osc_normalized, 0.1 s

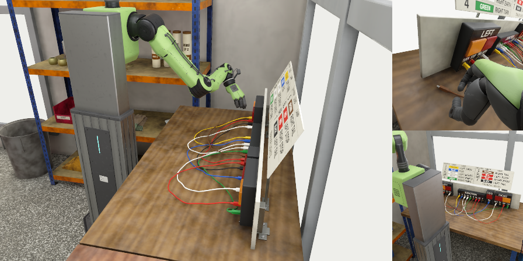R 393 -523 57, 20 -20 -96, -76 -64 -2, 7, tips 18 31 106, 18 63 108, 6 43 74, -10 40 66. Base. Camera -1190 -871 697, 84 33 -44, 36 -93 0

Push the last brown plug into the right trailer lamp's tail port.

[-0.039, -0.042, -0.049, 0.009, 0.044, -0.023, 0.85, 0.000, 0.000, 0.000, 0.000, 0.000, 0.000, 0.000, 0.000, 0.000, 0.000, 0.000, 0.000, 0.000, 0.000, 0.000]
